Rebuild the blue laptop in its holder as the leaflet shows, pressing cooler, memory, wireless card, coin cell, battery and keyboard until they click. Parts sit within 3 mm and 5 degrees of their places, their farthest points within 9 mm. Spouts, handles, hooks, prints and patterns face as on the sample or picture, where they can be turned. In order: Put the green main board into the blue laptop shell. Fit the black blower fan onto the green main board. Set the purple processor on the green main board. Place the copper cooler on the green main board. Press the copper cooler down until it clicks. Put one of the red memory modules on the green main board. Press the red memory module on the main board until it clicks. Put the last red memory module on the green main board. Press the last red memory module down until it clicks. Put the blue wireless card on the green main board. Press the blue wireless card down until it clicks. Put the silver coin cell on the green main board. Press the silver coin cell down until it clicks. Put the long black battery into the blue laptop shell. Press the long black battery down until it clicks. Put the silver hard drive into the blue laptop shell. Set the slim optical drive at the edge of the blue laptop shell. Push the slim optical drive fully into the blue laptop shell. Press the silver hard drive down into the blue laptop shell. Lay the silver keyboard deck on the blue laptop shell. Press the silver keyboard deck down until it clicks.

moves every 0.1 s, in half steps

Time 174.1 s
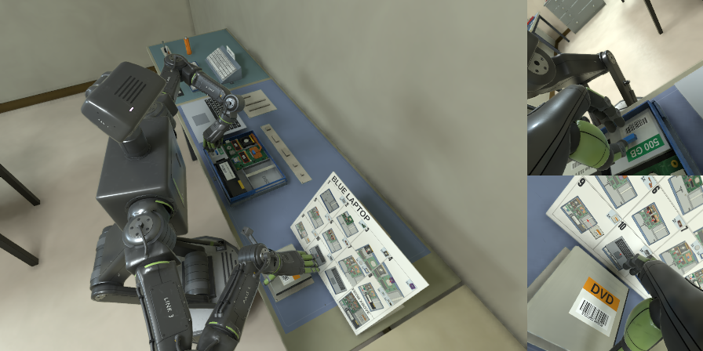C551 R517723335506599488590500544096t515468611i521625611m504626612r488626609l470622588e466656260 L446718469500600500588500547016t515469624i523438625m506437625r490460566l479461559e410654518

hold
hold
L500498500
hold
R500508500498500499500
R501524498498498499500
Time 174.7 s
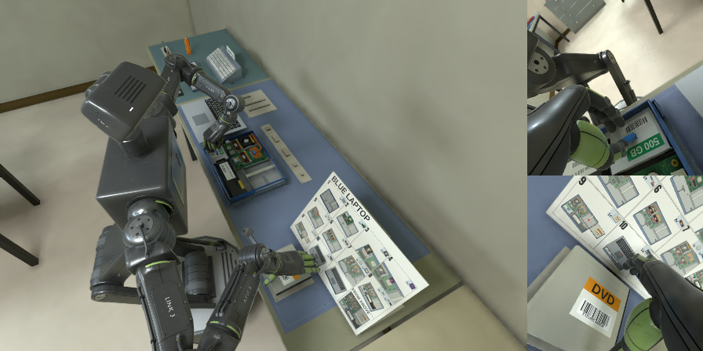C551 R518725335506599487589500545096t515468611i521625611m504626612r488626609l470622588e467656260 L446718469500600500588500547016t515469624i523438625m506437625r490460566l479461559e411654518

R501532498498496499500
R501528498
R500518500
hold
hold
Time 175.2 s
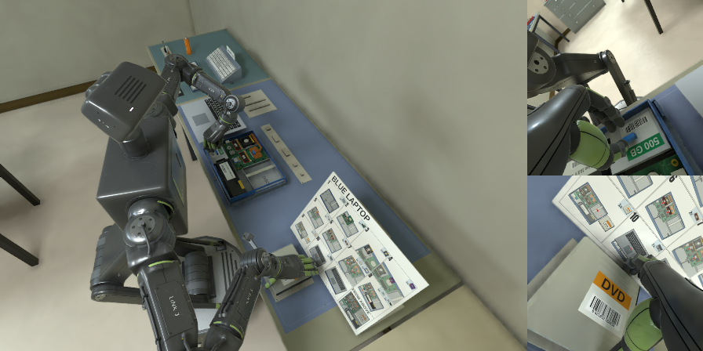C551 R518730335507599487589500546096t515468611i521625611m504626612r488626609l470622588e468658261 L446718469500600500588500547016t515469624i523438625m506437625r490460566l479461559e411654518

hold
Rt500505503i500497503m500496504r500495504l501495505
hold
Rt500504503i500496503m500495504r500495504l501496504
Ri500495504m500494504r500495504l501496503
Rt500501501m500494504r500495504l500496504
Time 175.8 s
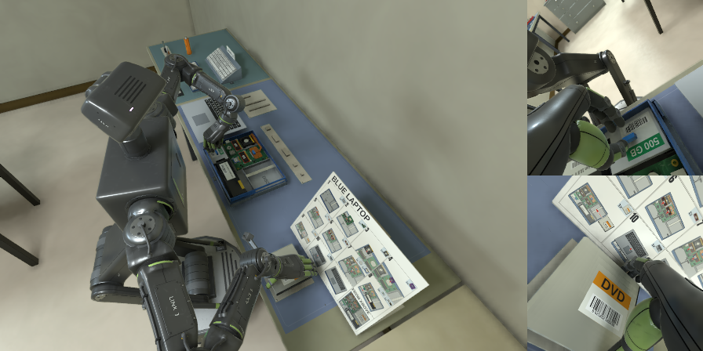C551 R518730335507599487589500546096t515473614i521620615m504619618r488619614l472615594e468658261 L446718469500600500588500547016t515469624i523438625m506437625r490460566l479461559e411654518

Rt500501501i500496503m500495503r500494504l500496503
Rt500503502i500495503m500495503r500494504l500496504
Rt500504502i500495503m500495503r500494504l500495503
Rt500502501i500501500m500495503r500494503l500495504
Rt499506502i500498501m500499500r500496501l500498502
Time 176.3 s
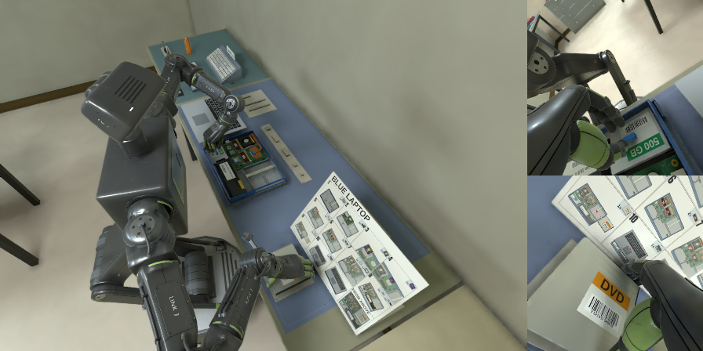C551 R518730335507599487589500546096t517476616i521617618m504614622r488613619l472608599e468658261 L446718469500600500588500547016t515469624i523438625m506437625r490460566l479461559e411654518

Rt499518506i500490503m500495500r500496501
Rt499530509i500482506m500491501r500494502
Rt499532508i500480506m500488502r500492502
Rt499534508i500479507m500487503l500498501
Rt499535507
Ri500481506r501494502
Rt498535507r501495502
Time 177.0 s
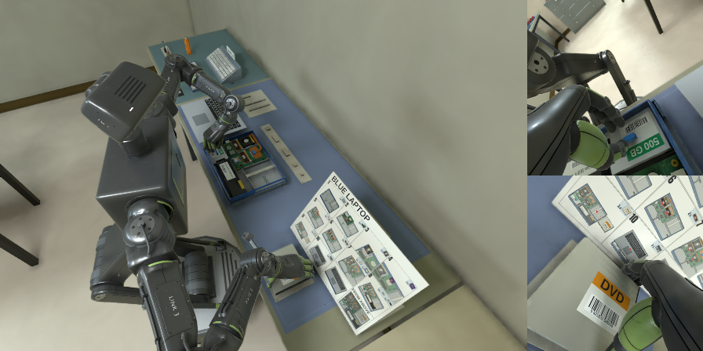C551 R518730335507599487589500546096t516478618i521614619m504613621r487613618l472606601e468658261 L446718469500600500588500547016t515469624i523438625m506437625r490460566l479461559e411654518

R499498497503500499500 L509496501500508500500e516490498
R501490498 L524490504500522500500e543482497
R501484498503500502500r500492502 L536488504500532500500e562480493
R500480500505500503500 L540492505500534500500
R495476511 L543496507500536500500
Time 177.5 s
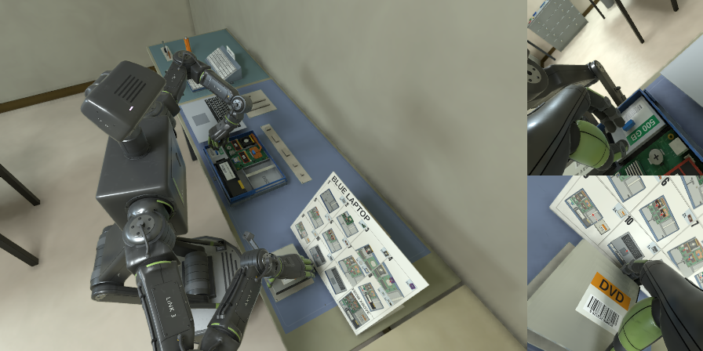C551 R518727335505599490589500546096t516479618i521615619m504614621r488613618l472606601e466657259 L453717470500600499596500528016t515469624i523438625m506437625r490460566l479461559e422651517

R483472532 L542496506500536500500
R473474559t498533507i499480506m501487502r501493502 L542496506501534498500
R465480578 L541496508501534498500
R461488587 L541496508500536500500
R460492593e601500583 L543496507500536500500
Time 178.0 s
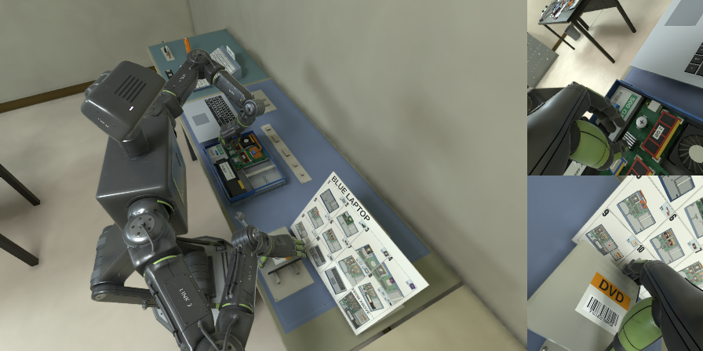C551 R511722351505599490589500546096t516478618i521615619m504614621r488613618l472606601e481656269 L465716472500600500600500494016t515469624i523438625m506437625r490460566l479461559e436648513

R459496595e601500601 L542496506500536500500e544486481
R460496593t497533506e594508612 L541496508501534498500e538484482
R457496594e579516620 L541496508501534498500
R455498593e566518628 L540496505499536497500
R460498593e553516631 L540494505499536497500
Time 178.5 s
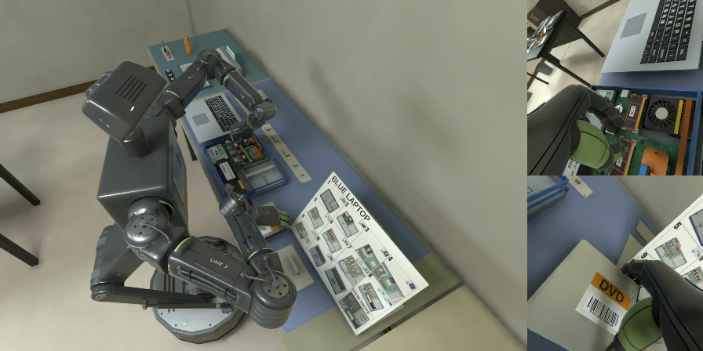C551 R501722374505599490589500546096t516479618i521615619m504614621r488614618l472606601e504659300 L476715473500600500594500465016t515469624i523438625m506437625r490460566l479461559e447645508

R463498596t497531506i499479506e540516632 L540494505500534500500e530478479
R487496588 L540496505500534500500e530472477
R530496575 L543494504501536498500
R562498555 L541494503501536498500
R573496539 L541494503501534498500
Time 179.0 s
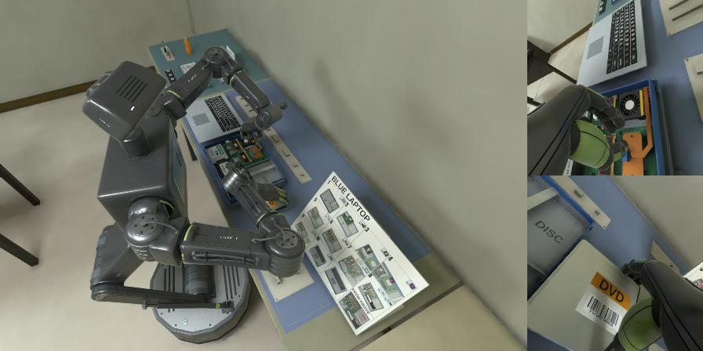C551 R502722399505599490589501546096t516479619i521615619m504614621r488614618l472606601e510661323 L489714476500600500575500434016t515469624i523438625m506437625r490460566l479461559e454641502

R569496526 L541496503501534498500
R557496519t496530506m502486503r501491503e499490504 L540496505500536500500
R537496510 L540494505500536500500
R515496503 L540494505501534498500
R503496499500500500500 L529494503501526498500
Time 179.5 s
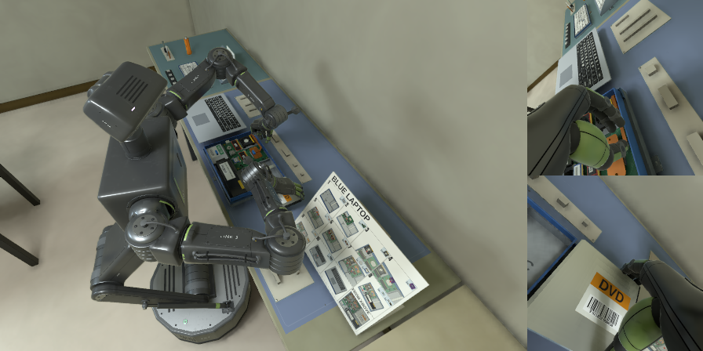C551 R514722404505599490589500546096t515479618i521615619m504614621r488614618l472606601e511659323 L500714477500600500549500413016t515469624i523438625m506437625r490460566l479461559e458640499

L512496501
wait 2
Rt496529506
L499498497
R498498496
R496498495
